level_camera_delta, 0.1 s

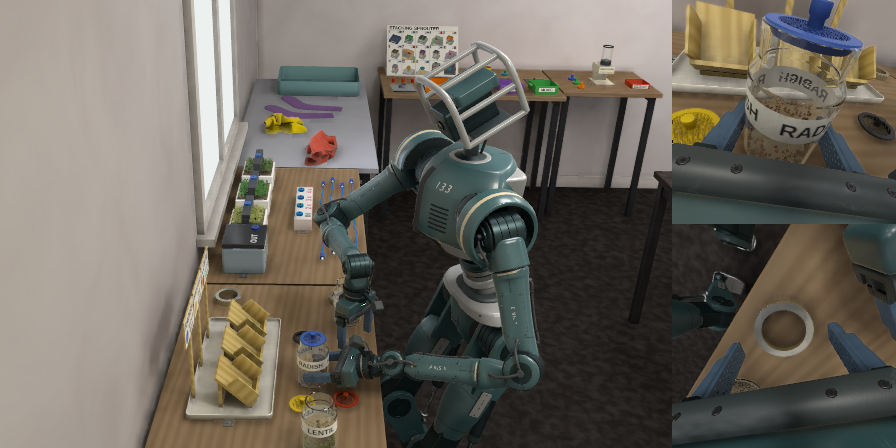R 75 1143 1676, 0 100 0, -64 0 -77, 96. L -31 1153 1551, -94 24 24, 24 0 97, 76. Base. Camera 1193, 1 44 90, 100 -2 0

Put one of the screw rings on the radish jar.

R501504500500500500500 L500500500500500500490 B500500500
